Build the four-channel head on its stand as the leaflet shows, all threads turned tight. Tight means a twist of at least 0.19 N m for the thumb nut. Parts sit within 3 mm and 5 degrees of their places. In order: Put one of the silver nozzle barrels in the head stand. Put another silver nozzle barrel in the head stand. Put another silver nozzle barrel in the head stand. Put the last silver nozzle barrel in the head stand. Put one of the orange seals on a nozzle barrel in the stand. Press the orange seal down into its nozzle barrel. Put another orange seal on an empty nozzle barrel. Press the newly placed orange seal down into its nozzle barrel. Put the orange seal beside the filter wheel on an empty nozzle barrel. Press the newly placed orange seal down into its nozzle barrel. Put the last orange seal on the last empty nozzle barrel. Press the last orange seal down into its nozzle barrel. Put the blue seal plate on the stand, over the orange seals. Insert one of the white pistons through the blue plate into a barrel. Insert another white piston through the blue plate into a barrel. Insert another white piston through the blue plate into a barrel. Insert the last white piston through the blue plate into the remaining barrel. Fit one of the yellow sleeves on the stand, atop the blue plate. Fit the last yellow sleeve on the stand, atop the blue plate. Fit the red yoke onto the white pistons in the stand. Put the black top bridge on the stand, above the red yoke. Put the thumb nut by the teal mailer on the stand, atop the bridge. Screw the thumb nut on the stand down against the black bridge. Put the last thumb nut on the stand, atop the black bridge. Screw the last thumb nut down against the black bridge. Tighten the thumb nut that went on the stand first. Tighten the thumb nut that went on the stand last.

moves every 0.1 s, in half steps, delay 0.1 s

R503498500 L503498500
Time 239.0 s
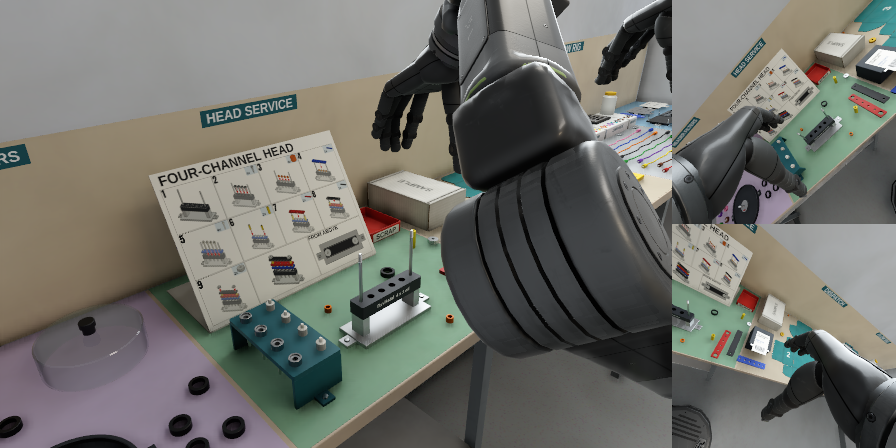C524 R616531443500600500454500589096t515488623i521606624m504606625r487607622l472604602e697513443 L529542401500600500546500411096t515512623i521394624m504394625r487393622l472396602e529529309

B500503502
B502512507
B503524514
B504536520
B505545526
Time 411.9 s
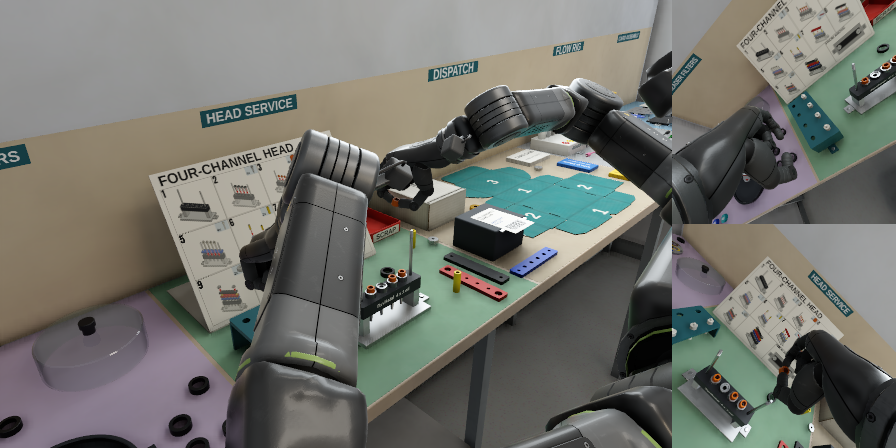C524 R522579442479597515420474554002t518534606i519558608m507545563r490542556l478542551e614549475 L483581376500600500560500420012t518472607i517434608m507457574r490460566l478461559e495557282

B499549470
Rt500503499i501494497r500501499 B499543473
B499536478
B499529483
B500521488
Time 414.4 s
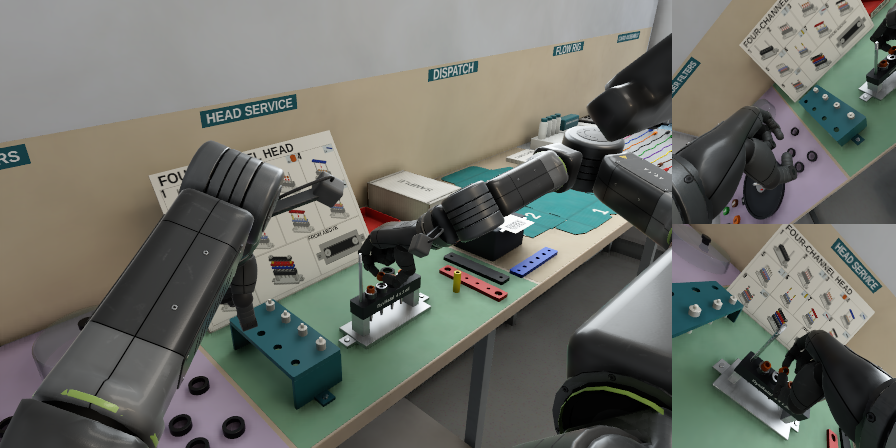C524 R516609433480597516426474562003t518534606i518557608m507545563r490543556l478542551e609565455 L468581371500600500550500413012t518472607i517434608m507457574r490460566l478461559e465557276

R504510501
L503498500
hold
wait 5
R503500500502500501500
R503502500
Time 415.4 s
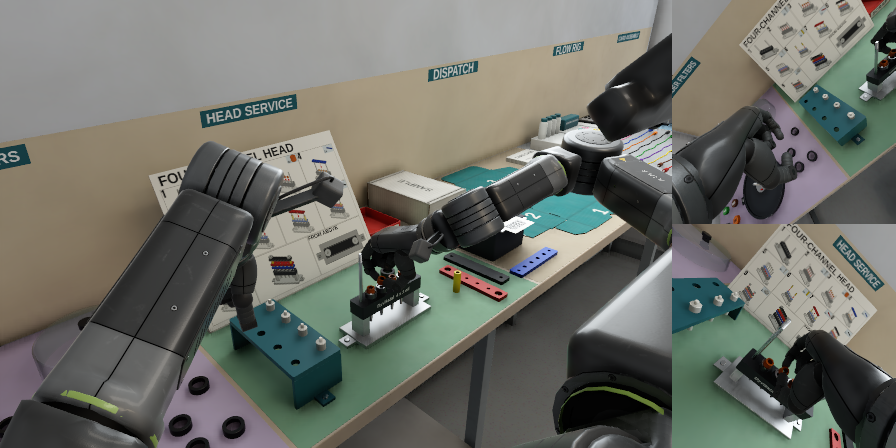C524 R516611433480597516426474562003t518534606i518557608m507545563r490543556l478542551e609566455 L468581371500600500550500413012t518472607i517434608m507457574r490460566l478461559e465557275

R503504500
R503502500
R504500498
R505500496
R508500496
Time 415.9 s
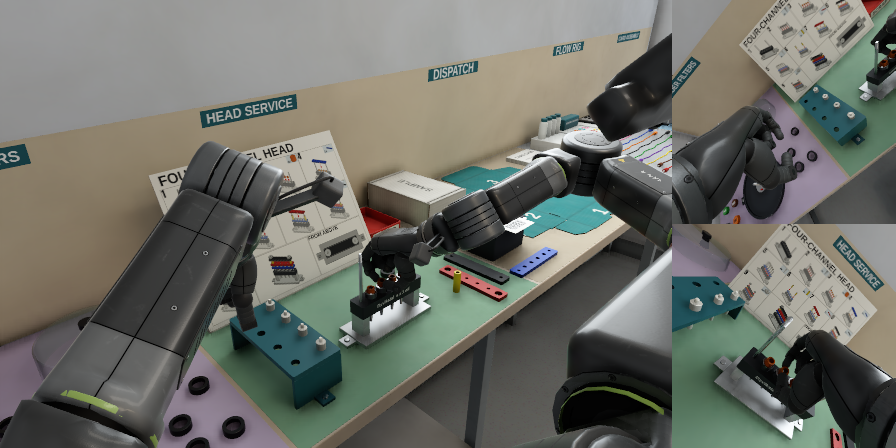C524 R516612433480596517426473562003t518534606i518557608m507545563r490543556l478542551e609567455 L468581371500600500550500413012t518472607i517434608m507457574r490460566l478461559e465557276

hold
R506500499492500490500
R502500501482500480500
R500502500476500471500e486480495
R499502502475500473500
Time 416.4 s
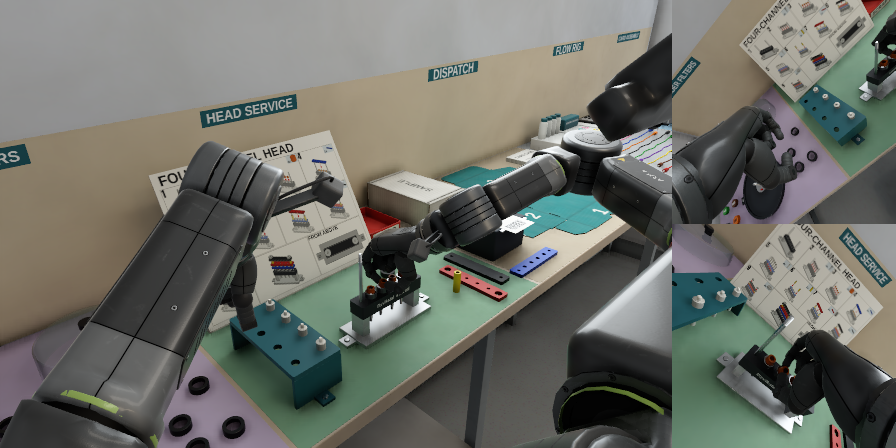C524 R517612432486598512425481563002t518534606i518558608m507545563r490543556l478542551e609566455 L468581371500600500550500413012t518472607i517434608m507457574r490460566l478461559e465557275

R499500502484500481500
R499500502
hold
hold
hold
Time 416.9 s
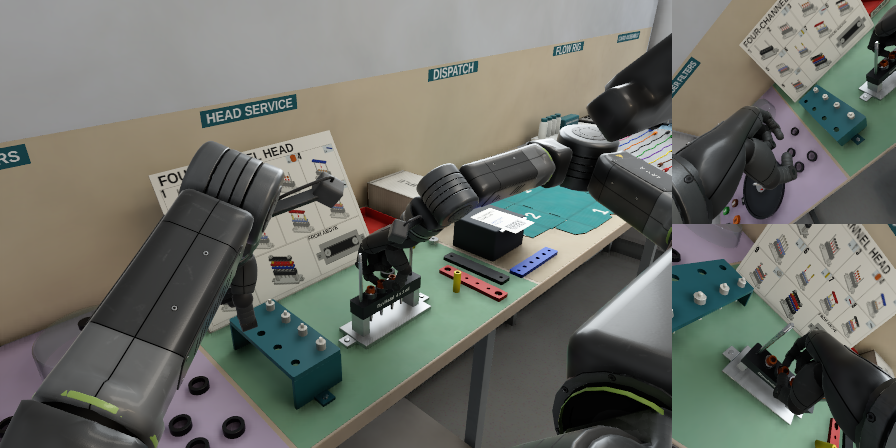C524 R516613432499600501424499565003t518534606i518557608m507545563r490543556l478542551e606564454 L468581371500600500550500413012t518472607i517434608m507457574r490460566l478461559e465557276

Rt500502499i500497499
R502498501t500500501i500499500
Rt500499500i500501500
R503496500t500498500i500502500
R503492500t500497500i500503500
R503484500t500497500i500503500
R503480500t500496501i499506500m500499504r500499504l500499503
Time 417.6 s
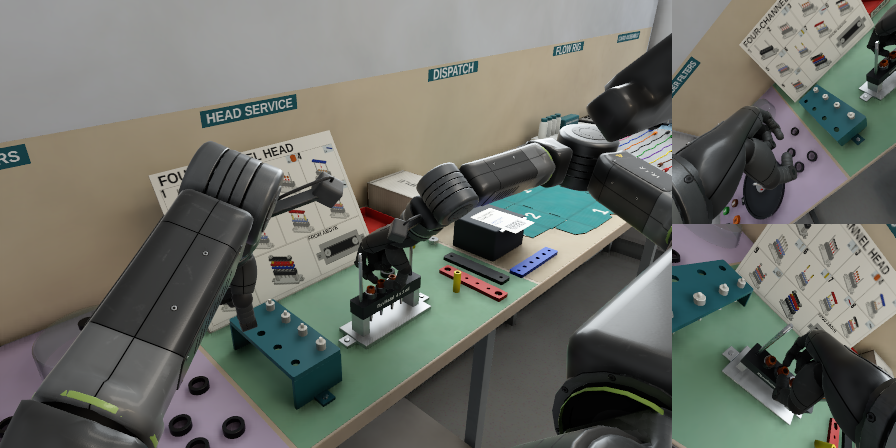C524 R516612432499600501424499565007t518531607i518560608m507545563r490543556l478542551e606564454 L468581371500600500550500413012t518472607i517434608m507457574r490460566l478461559e465557276

R503480500t500498500m500498507r500499503
Rm500498507r500498507l501498506
Rm500500506r500499504
Rm499501504l500500503
Rm499501503r500500502l500500502
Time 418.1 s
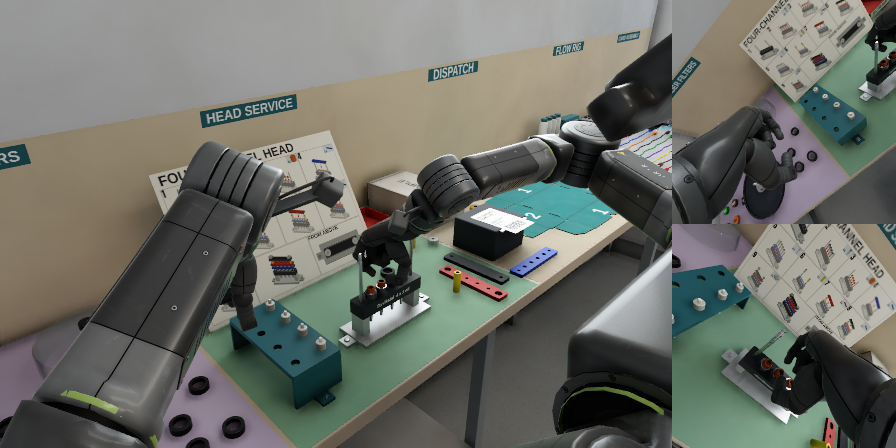C524 R516609432499600501424499565011t518528607i517565608m507543572r490541562l479539557e606562454 L468581371500600500550500413012t518472607i517434608m507457574r490460566l478461559e465557276

Rr500500502
Rm500500501r500500502
Rr500500502l501500501
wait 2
R493494510
R483494517
R484500516
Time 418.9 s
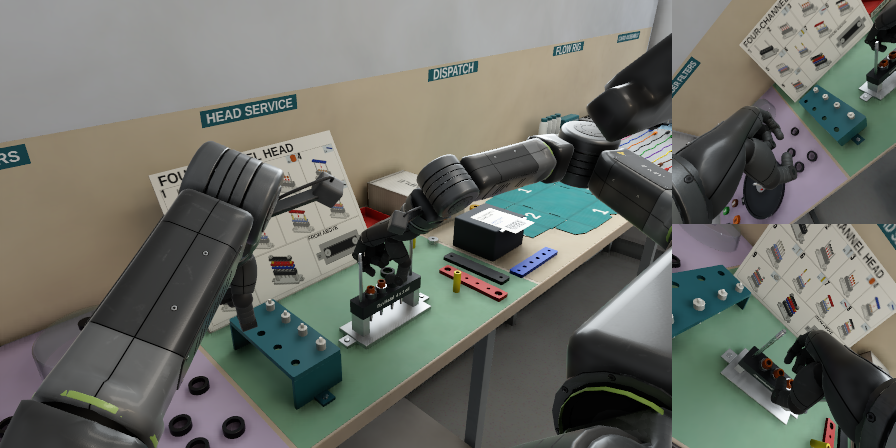C524 R516609433499600501424499565011t518528607i517566608m506543574r490541565l479539559e606562454 L468581371500600500550500413012t518472607i517434608m507457574r490460566l478461559e465557276

R491510509
R499518504
R502520501
R503524500e497508500
R503530500e497510500
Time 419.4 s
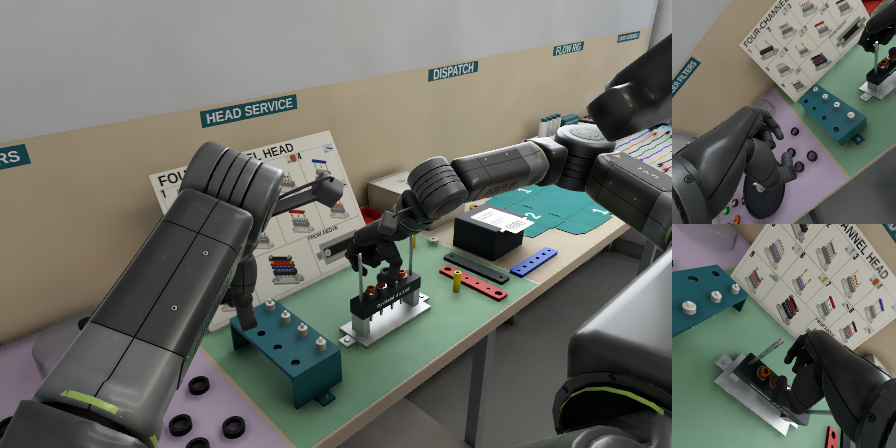C524 R513611435499600501424498564010t517529605i517566608m506543574r490541565l479539559e605564454 L468581371500600500550500413012t518472607i517434608m507457574r490460566l478461559e465557276

Re499510502
R503526502t500498504
Rt501497505
Rt501496506
hold
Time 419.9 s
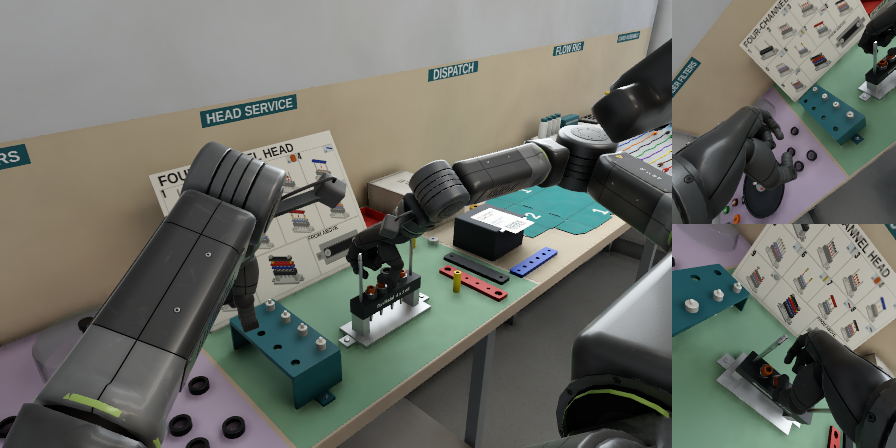C524 R513612434498600501424498564009t517531603i517566608m506543574r490541565l479539559e605564454 L468581370500600500550500413012t518472607i517434608m507457574r490460566l478461559e465557276

R502516504t500490506i499506500
R502500504t500485507i499508500
R502484504t500484506
R504468501t500485505
R510440500500500503500t500489502
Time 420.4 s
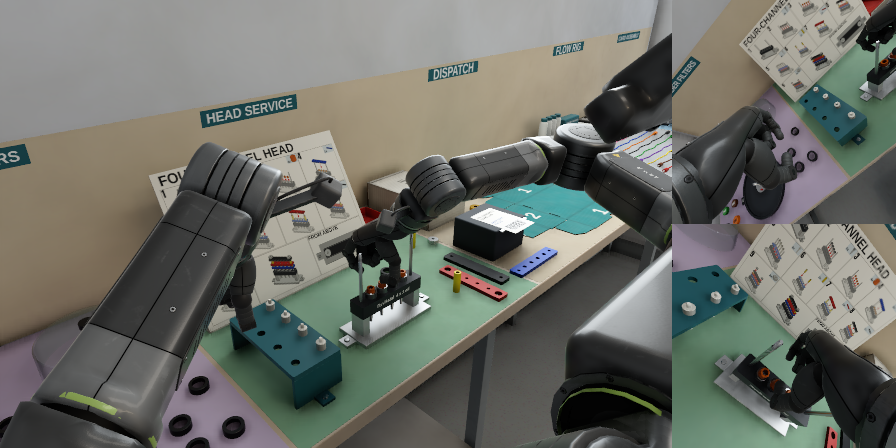C524 R513610435500600500424500564025t517518609i516573608m506543574r490541565l479539559e604563454 L467582371501600500550500413012t518472607i517434608m507457574r490460566l478461559e465557276

R513410502498500503500t500501498e515454493
R528400512498502503500t500506497
R550408526497504505500t499507497
R576432538494504505500
R592454550493504507500t500502499
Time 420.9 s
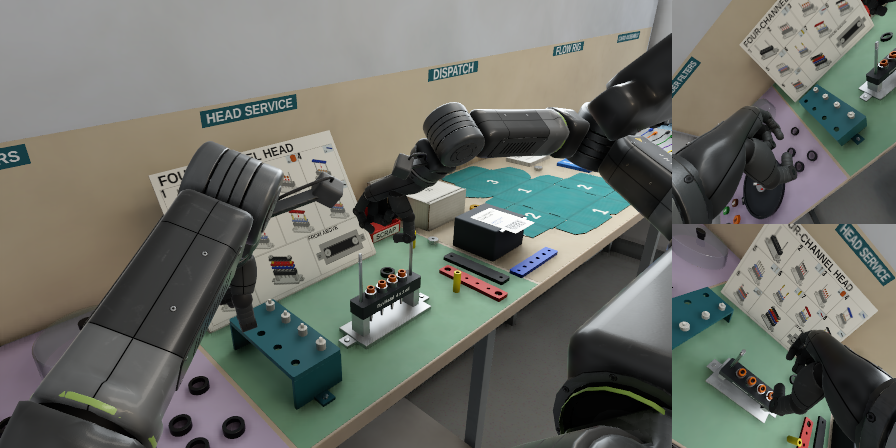C524 R520590438496600499425498566025t516519607i516574608m506543574r490541565l479539559e611555453 L468581370500600500550500413012t518472607i517434608m507457574r490460566l478461559e465557275

R601476554494504505500
R606490554494504505500e621524502
R606496554493504507500e621526492
R606502554493504507500e619532483
R603506555491504506500e612532476
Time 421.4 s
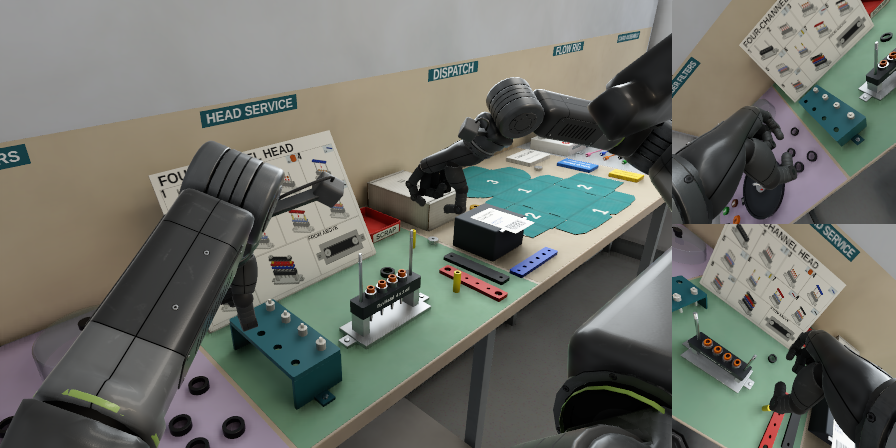C524 R544585452490599493427498569023t517520606i516574608m506543574r490541565l479539559e639559454 L468581371500600500550500413012t518472607i517434608m507457574r490460566l478461559e465557275

R603510555492504504500
R603510555494504505500
R604514553494504505500
R604516553493506507500
R604518553493506507500
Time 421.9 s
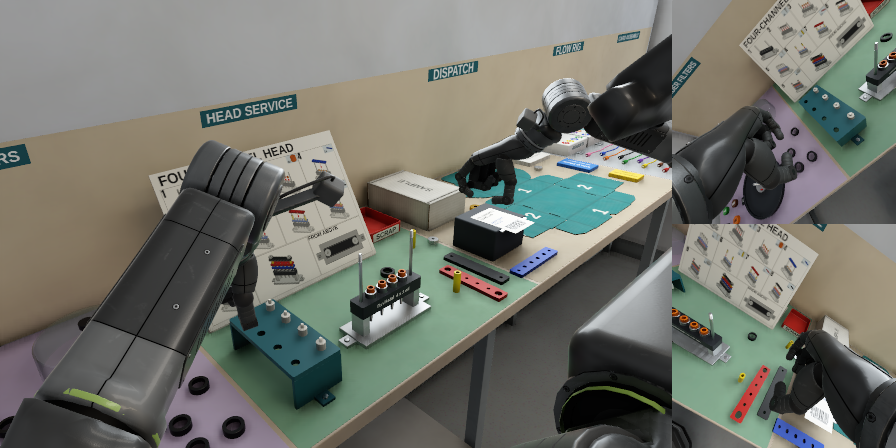C524 R570588465485598487430499571023t517520606i516574608m506543574r490541565l479539559e666568446 L468581371500600500550500413012t518472607i517434608m507457574r490460566l478461559e465557276

R601520554494504505500
R601524554494504505500
R600528553494504505500
R598532552493504507500
R595540549494504505500
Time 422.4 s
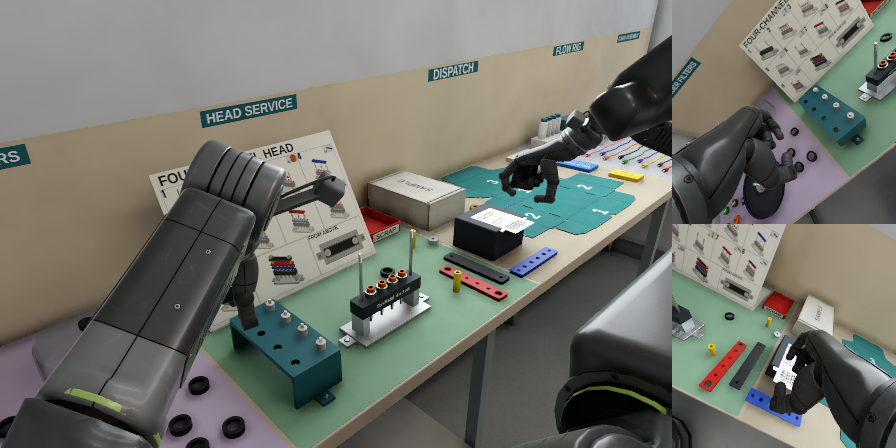C524 R595594479478596482433499574023t517520606i516574608m506543574r490541565l479539559e684574432 L468581371500600500550500413012t518472607i517434608m507457574r490460566l478461559e465557276

R590550549494504505500
R578566542495504504500
R562584534495504504500e521508473
R542594520496504502500e515508481
R522594510498502503500e510508490
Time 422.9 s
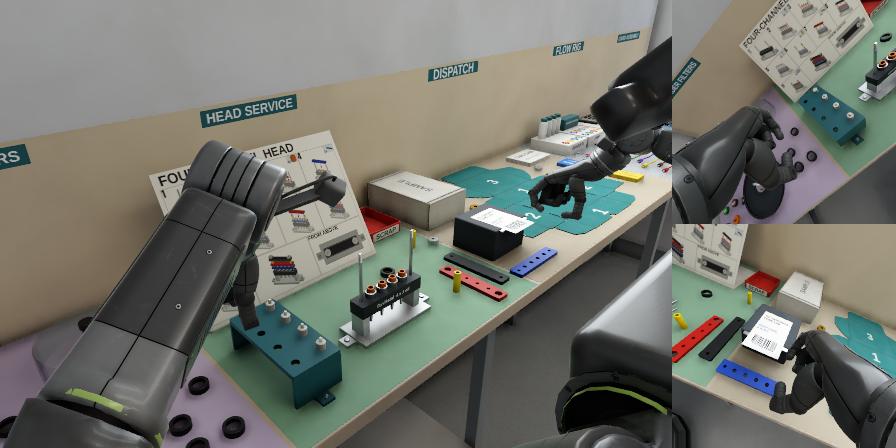C524 R614611489474594477435500576023t517520606i516574608m506543574r490541565l479539559e692576423 L468581371500600500550500413012t518472607i517434608m507457574r490460566l478461559e465557276

R508580503499502502500
R500562500
R498538499
R498516499
hold
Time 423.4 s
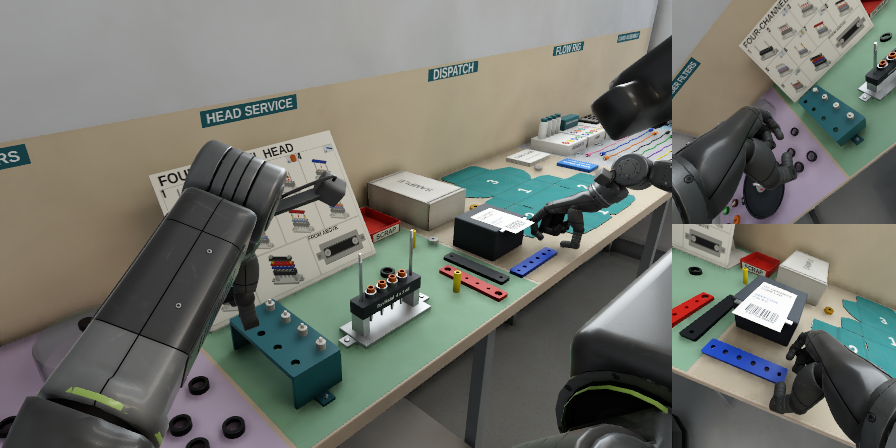C524 R616627490472593477436500577023t517520606i516574608m506543574r490541565l479539559e693577422 L468581371500600500550500413012t518472607i517434608m507457574r490460566l478461559e465557276

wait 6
R498498499
R496498499
hold
hold
hold
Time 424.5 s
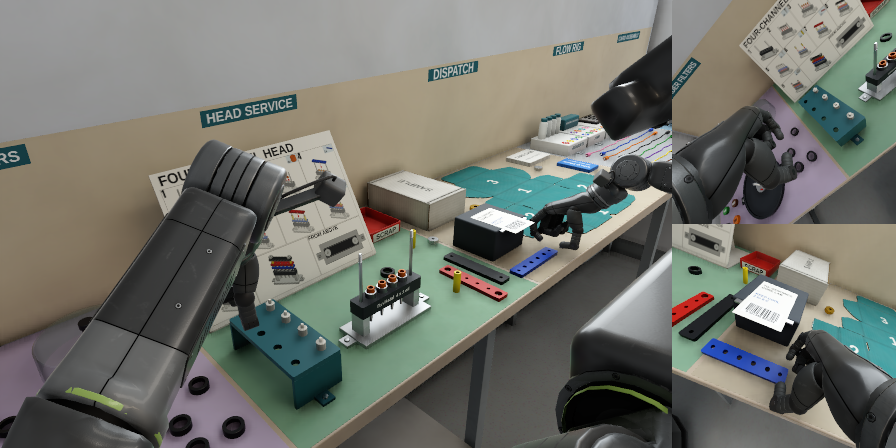C524 R615627490472593477436500577023t517520606i516574608m506543574r490541565l479539559e692577422 L468581371500600500550500413012t518472607i517434608m507457574r490460566l478461559e465557276

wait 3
R500508497
R500520497
R500526497
R500524497
R501516498
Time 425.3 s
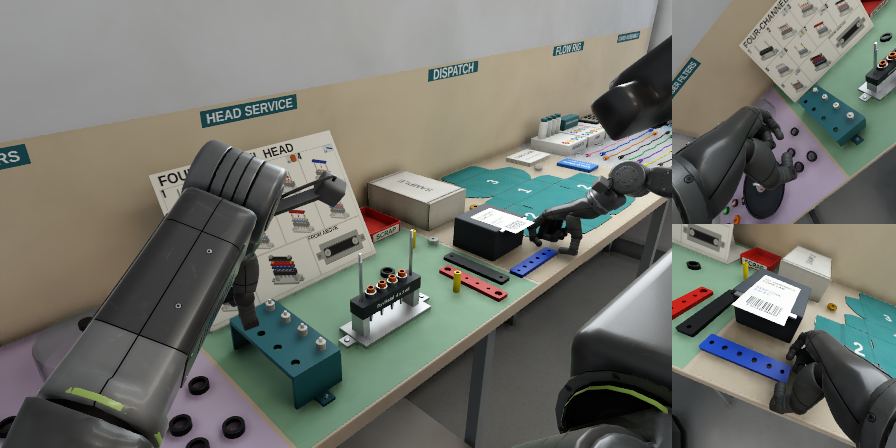C524 R615631490472593477436500577023t517520606i516574608m506543574r490541565l479539559e692577422 L468581371500600500550500413012t518472607i517434608m507457574r490460566l478461559e465557276

hold
hold
Rt500501500i500497500
Rt500503500i500495500
hold
Rt501504500i501495500
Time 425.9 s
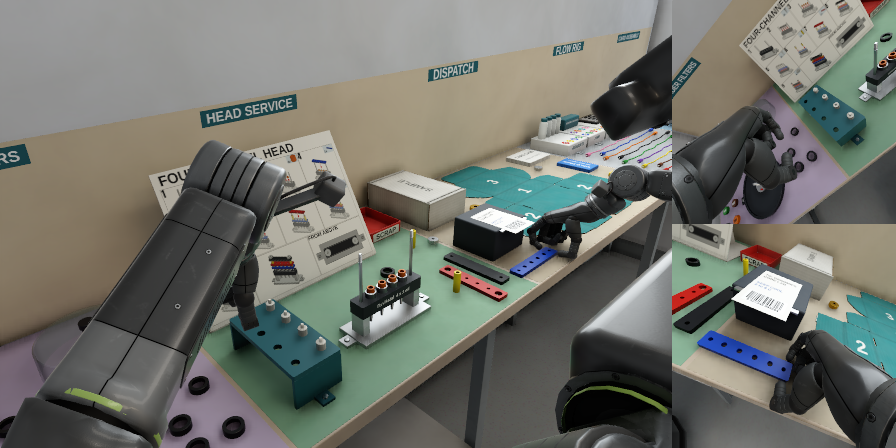C524 R615632489472593477436500577021t517521606i517571608m506543574r490541565l479539559e692577422 L468581371500600500550500413012t518472607i517434608m507457574r490460566l478461559e465557276

Ri500495500
Rt500503500i500495500
Rt499500500i500499500
Rt500502499i501497498
Rt500505498i501494497m500500497r500500497l500500497
Rt500508498i501491496
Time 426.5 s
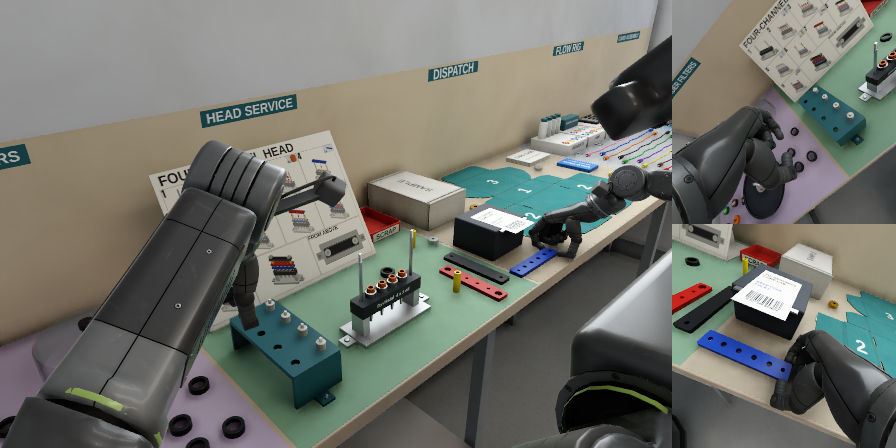C524 R616633489472593477436500577016t517524606i517566608m506543574r490541565l479539559e692577422 L468581371500600500550500413012t518472607i517434608m507457574r490460566l478461559e465557276

Rt500506498i501493497m500500497r500500497l501500497
Rt500502499i501496498m500500497r500500497l501501498
Rt500501499i501497499m500500497l501501498
Rm500500497r500500497l500500498
Ri500496499m500500497r500501497l500500498
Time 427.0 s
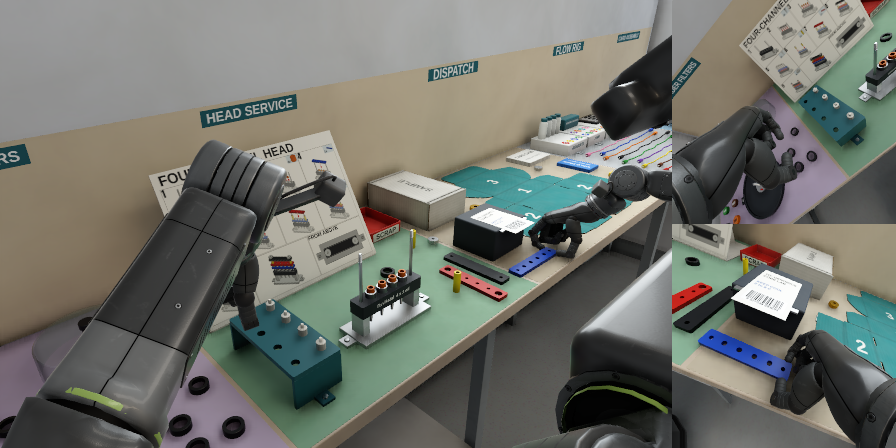C524 R616633489473593477436500577015t518526606i518567607m506543568r490541561l479540555e692577422 L468581371500600500550500413012t518472607i517434608m507457574r490460566l478461559e465557276

R498498499m500500497l500500498
R503496502
R511496508m500501498r500501498l500501499
R523496516
R532496520
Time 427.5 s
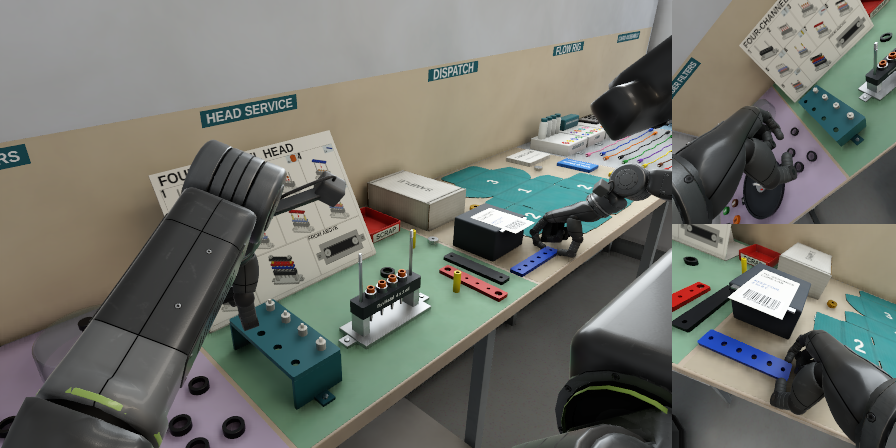C524 R617632491473593477436500577015t518525606i517566608m506544565r490542557l478541552e692577422 L468581371500600500550500413012t518472607i517434608m507457574r490460566l478461559e465557276

R539496525
R539498525
R539498525
R540498523
R536498522
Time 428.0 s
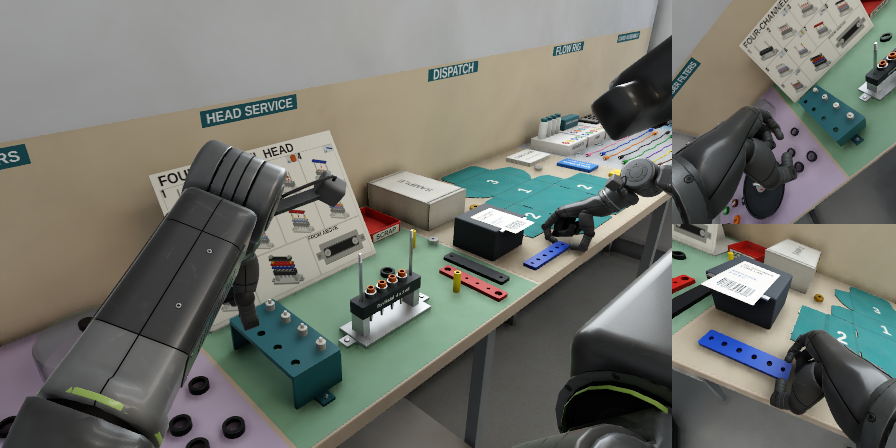C524 R627632497472593477436500577015t518525606i517566608m506545564r490542557l478541552e692577422 L468581371500600500550500413012t518472607i517434608m507457574r490460566l478461559e465557276

R529500518
R519500511
hold
R500498500
hold
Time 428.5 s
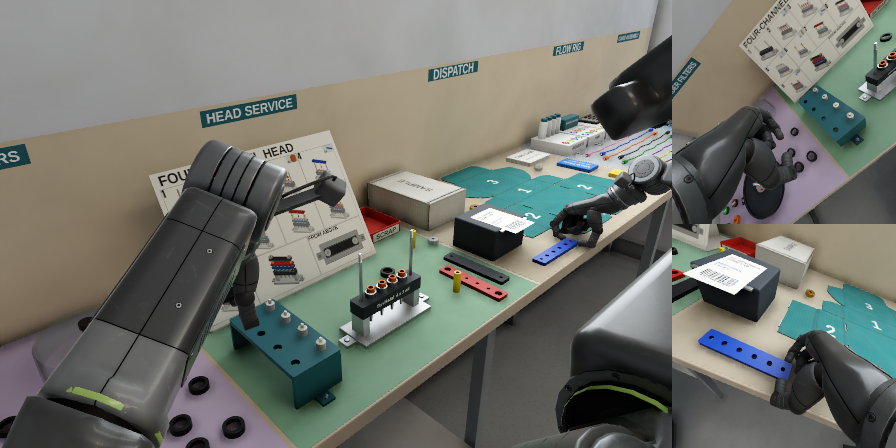C524 R632633500472593477436500577015t518525606i517566608m506545564r490542557l478541552e692577423 L468581371500600500550500413012t518472607i517434608m507457574r490460566l478461559e465557276

hold
Ri500498499
Rt500500501i500499500
Rt500499500i500501500
Rt500498500i500502500
Rt500497500i500503500
Rt500496501i500503500
Rt499496500i499505500
Rt499496500
hold
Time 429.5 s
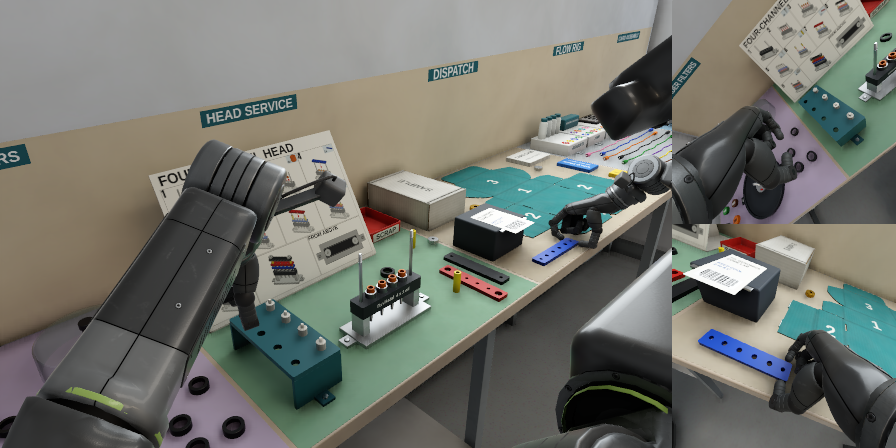C524 R632632500472593477436500577021t518521606i517571608m506545564r490542557l478541552e691577423 L468581371500600500550500413012t518472607i517434608m507457574r490460566l478461559e465557276

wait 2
Rt500499499
R500488500
R500468500
R486450488507500490500t500502500m500499502r500499502l500500502
R464442468521498473500m500499506r500500504
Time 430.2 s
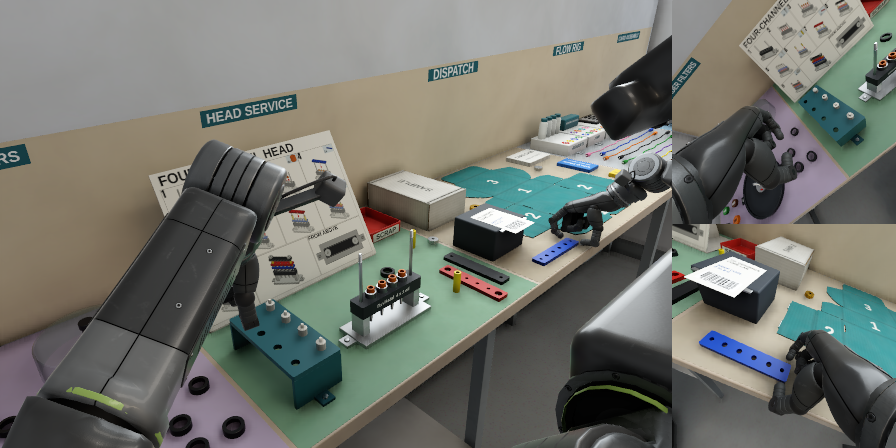C524 R632630500472593477436500577025t517519606i516573608m506545564r490542557l478541552e692577423 L468581371500600500550500413012t518472607i517434608m507457574r490460566l478461559e465557276

R446452452534500458500m500500506r500499503l501497503
R437476446542500451500t499500500m500500506r500497504l501498503e508500489
R448504456536500459500m500500504r500498504l501499503
R468524475522500476500m500500503l500499503
R489528492m500500502r500500502l500500502
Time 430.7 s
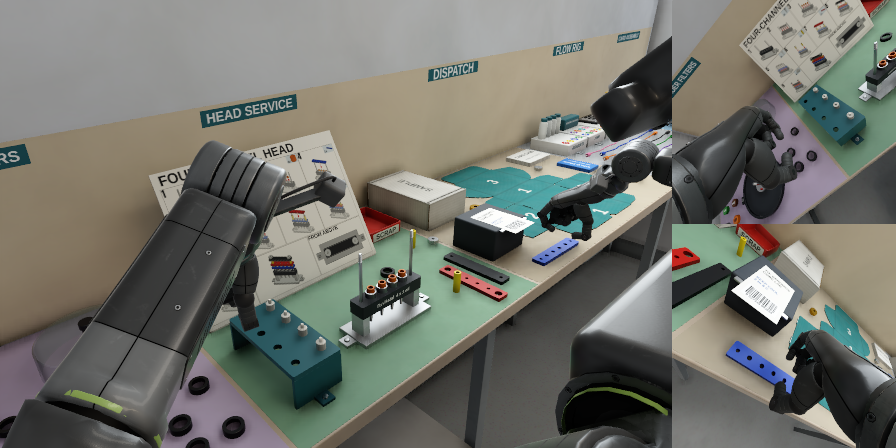C524 R622623491503600502436500577023t517520606i516573608m506544572r490539562l479539556e694576420 L468581371500600500550500413012t518472607i517434608m507457574r490460566l478461559e465557276

R498518499r500500502l500500502
hold
Rr500501501
Rr500501501
R500498500
hold
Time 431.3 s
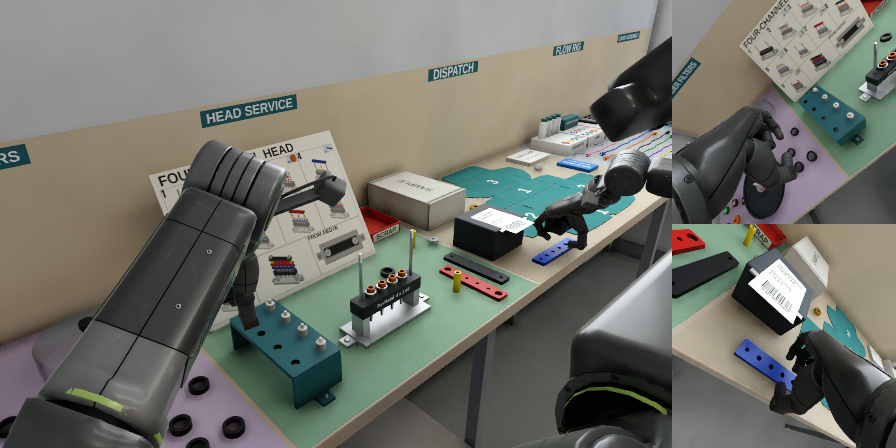C524 R621627490507600505436500577023t516520606i516573608m506544574r490540566l479539559e694576420 L468581371500600500550500413012t518472607i517434608m507457574r490460566l478461559e465557276

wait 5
R497508500500502500500
R496518502500506500500
R496528502
R497528500
R498518499
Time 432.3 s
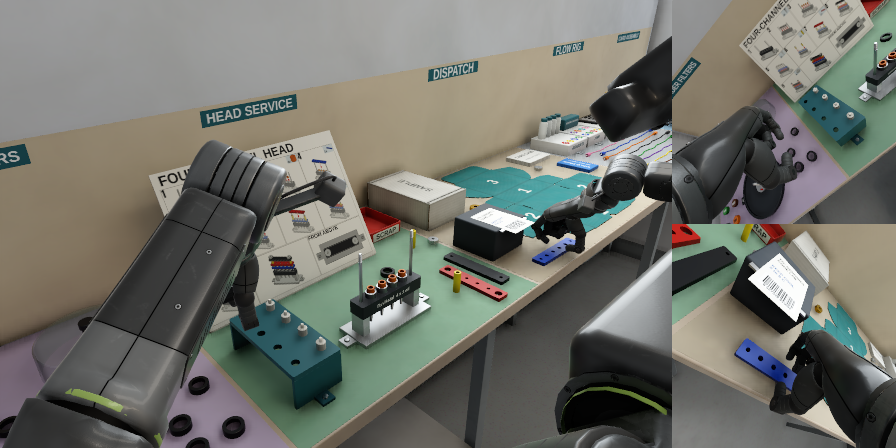C524 R620630491507600505438500578023t516520606i516573608m506544574r490540566l479539559e693576421 L468581371500600500550500413012t518472607i517434608m507457574r490460566l478461559e465557276

hold
hold
Rt500502500i500497500
Rt501504500i501495500
hold
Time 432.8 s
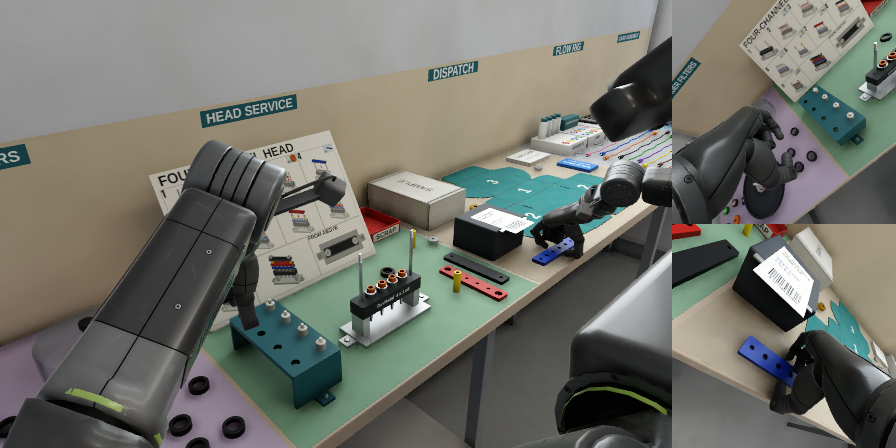C524 R620632491507600505438500578022t516521606i517572607m506544574r490540566l479539559e693576421 L468581371500600500550500413012t518472607i517434608m507457574r490460566l478461559e465557276

Rt501504500i501495500
Ri500495500
Ri500495500
Rt500499500i500499500
Rt500503499i501496498m500500498r500500498l500500499
R501500498t500507498i501493497m500500497r500500497l501500497
Rt500508497i501492496m500500497
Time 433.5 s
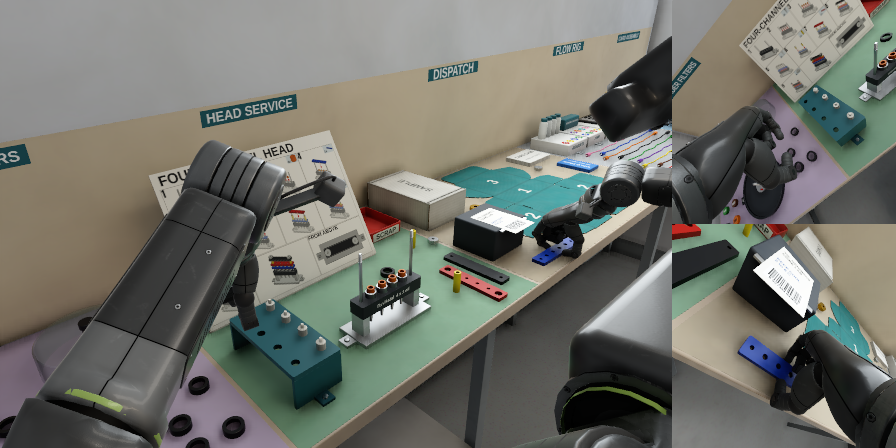C524 R620632491507600505438500578016t517524606i517566608m506543574r490540566l479539559e693576421 L468581371500600500550500413012t518472607i517434608m507457574r490460566l478461559e465557276

Rt501509497i502490496m500500497r500500497l501501497
Rm500500497r500500497l501501497
Rm500500497
Rt500509497m500500497r500500497l500500498
hold
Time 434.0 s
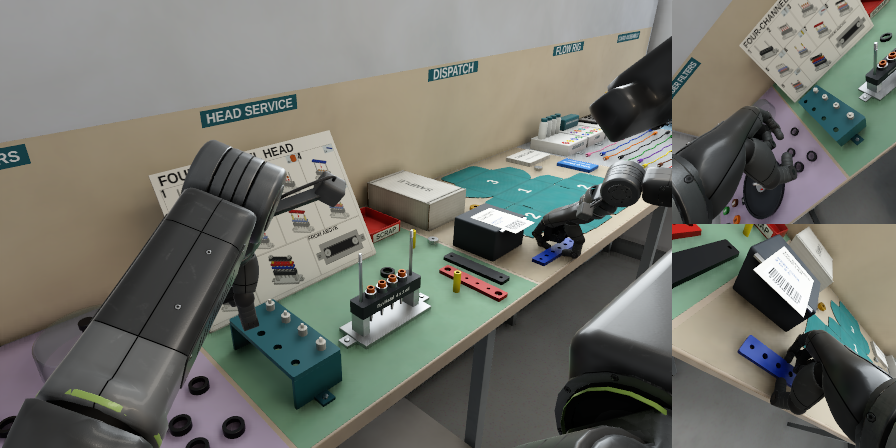C524 R620632491507600505438500578014t518526606i518566608m506544568r491540561l480540554e693576421 L468581371500600500550500413012t518472607i517434608m507457574r490460566l478461559e465557276

Ri501489496m500500497r499501497l500500498
R500490500
R500472500m500500497l500501498
R498442499
R499412494m500501498r500501499l500501499
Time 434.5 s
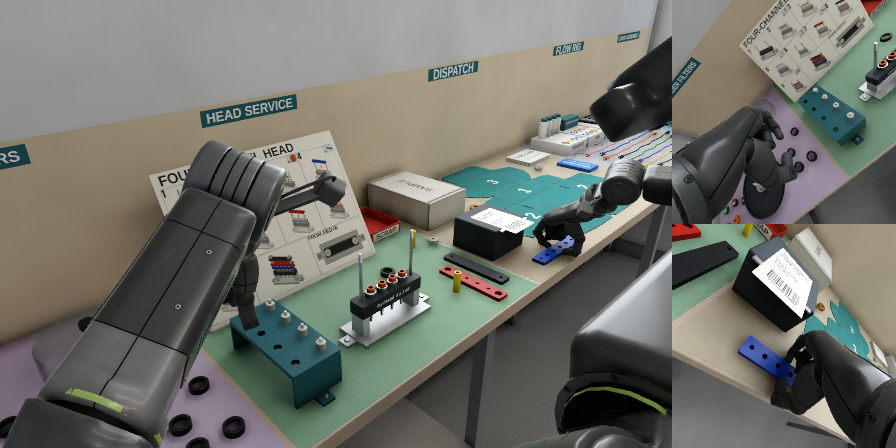C524 R620631491507600505438500578014t517526607i517566608m506544564r490541557l479540552e693576421 L468581371500600500550500413012t518472607i517434608m507457574r490460566l478461559e465557276

R494394481
R485392465
R469404449r500501499l500501500
R450418438
R432436433
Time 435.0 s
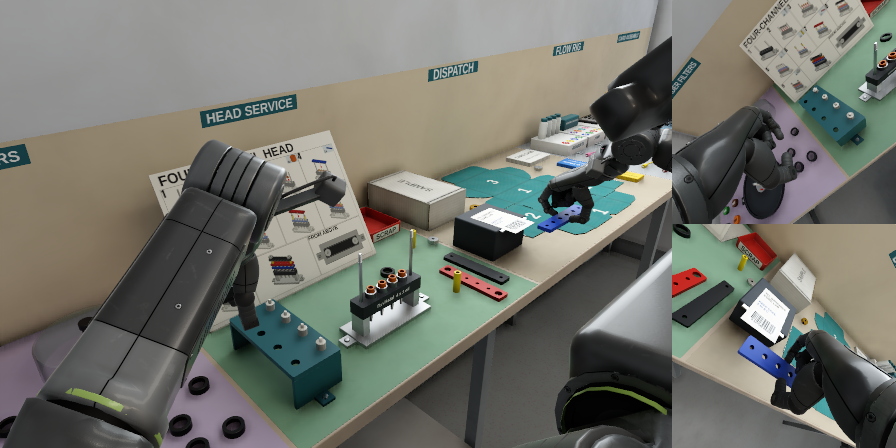C524 R617607485506600505438500578015t517526607i517566608m506545563r490542556l478541551e693576421 L468581371500600500550500413012t518472607i517434608m507457574r490460566l478461559e465557276

R422448431500498500500
R414458430
R412464434
R408468436e430478568
R407472437e420470569
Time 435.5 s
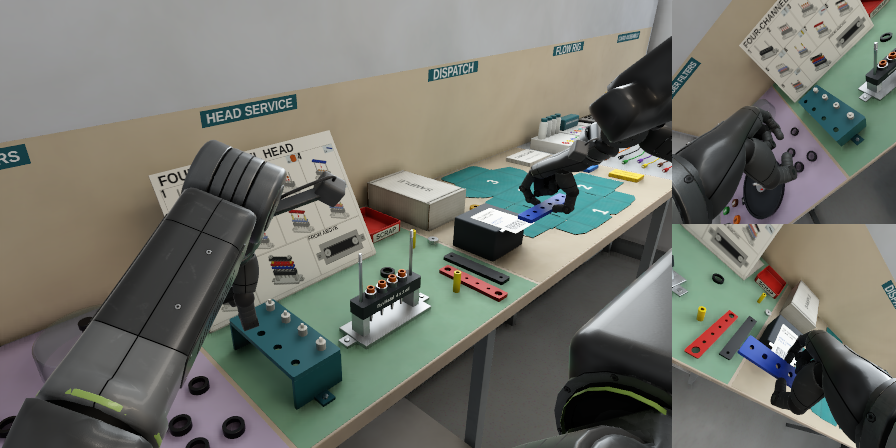C524 R599595468506600506437500578015t517526607i517566608m506545563r490542556l478542551e683574433 L468581371500600500550500413012t518472607i517434608m507457574r490460566l478461559e465557276

R403474437500498500500e409466568
R402478441e396466564
R400478445
R400478445
R399478446
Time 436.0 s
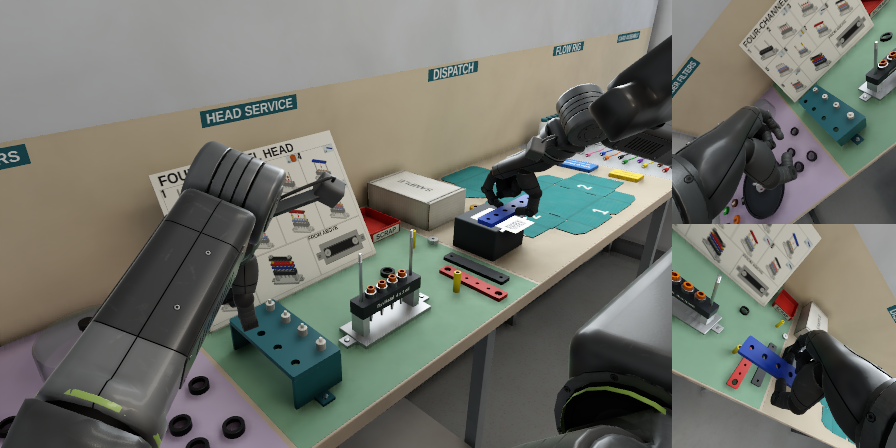C524 R575589453507600506437500578015t517526607i517566608m506545563r490542556l478542551e660566449 L468581371500600500550500413012t518472607i517434608m507457574r490460566l478461559e465557276

R397480448499498502500
R398482451e378462515
R397484452e379464506
R393486457e377464495
R393490462500498500500
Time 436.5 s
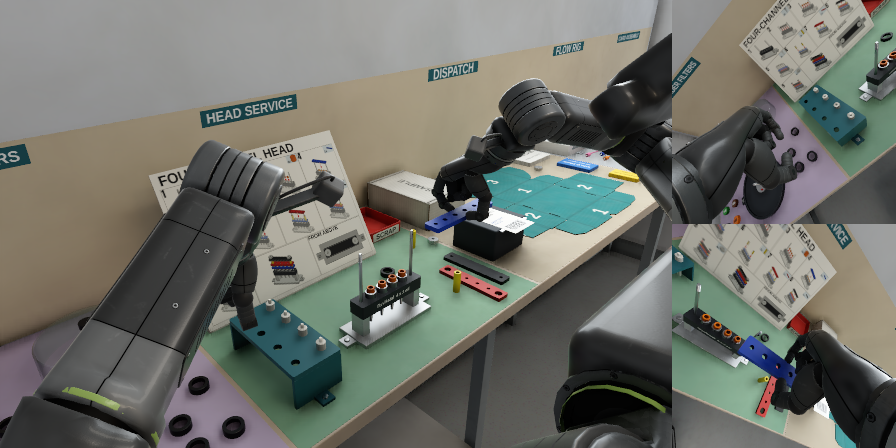C524 R549584441507600505436500577015t517526607i517566608m506545563r490542556l478542551e629557455 L468581371500600500550500413012t518472607i517434608m507457574r490460566l478461559e465557276

R394492470
R397500477
R416510488
R448520498
R478522504
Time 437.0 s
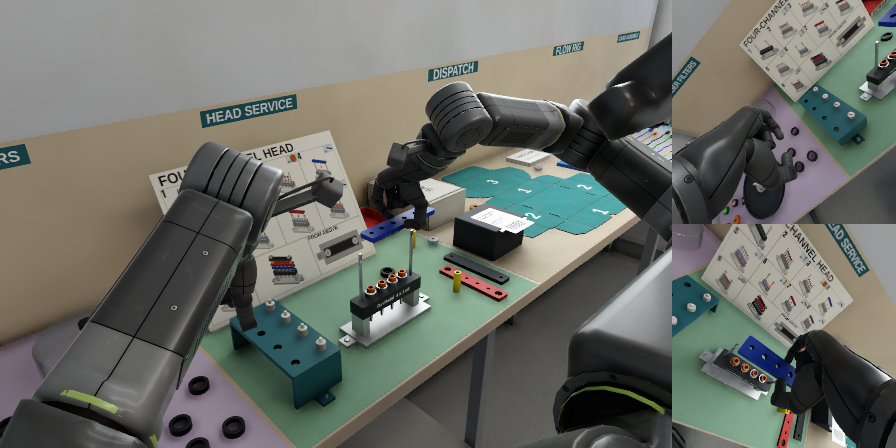C524 R522584434507600505436501577015t517526607i517566608m506545563r490542556l478542551e603553451 L468582371500600500550500413012t518472607i517434608m507457574r490460566l478461559e465557275

R495518504
R502512501
R503510500
R503506500
R503502500
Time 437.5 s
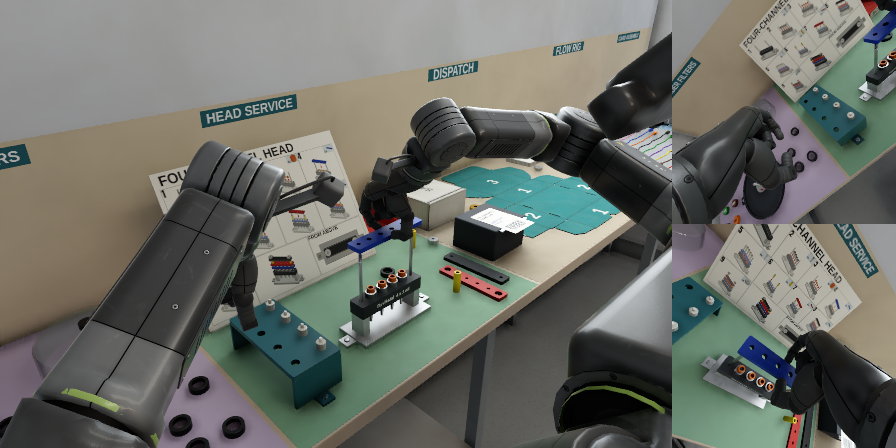C524 R519589434507600505436500577015t517526607i517566608m506545563r490542556l478542551e600556451 L468581371500600500550500413012t518472607i517434608m507457574r490460566l478461559e465557275

hold
hold
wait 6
R507498500
hold
hold
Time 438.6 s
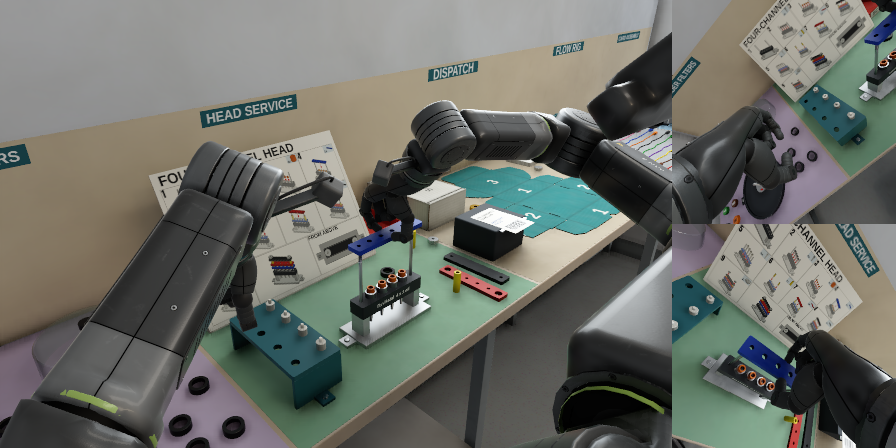C524 R519590434507600505436500577015t517526607i517566608m506545563r490542556l478542551e600556451 L468581371500600500550500413012t518472607i517434608m507457574r490460566l478461559e465557275

hold
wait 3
R503502500498498503500
R503506500497496505500
R503506500
R503504500
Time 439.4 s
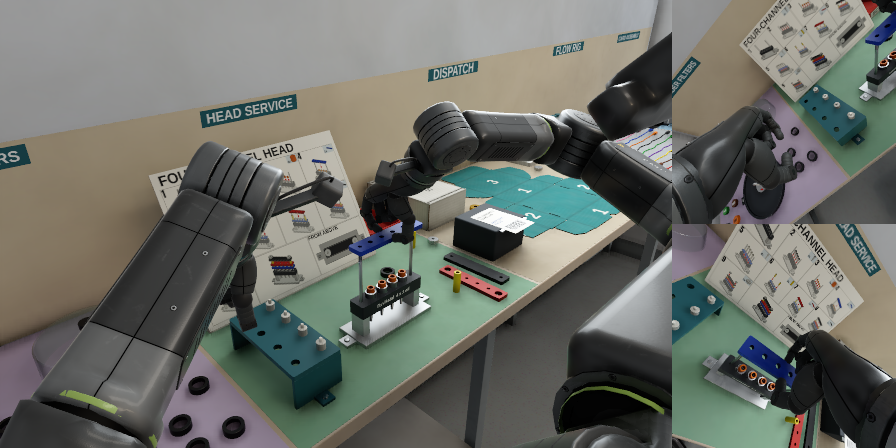C524 R519591434505600504435500576015t517526607i517566608m506545563r490542556l478542551e602557452 L468581371500600500550500413012t518472607i517434608m507457574r490460566l478461559e465557275

R503502500
R503504500
R503504500
R503506500
hold
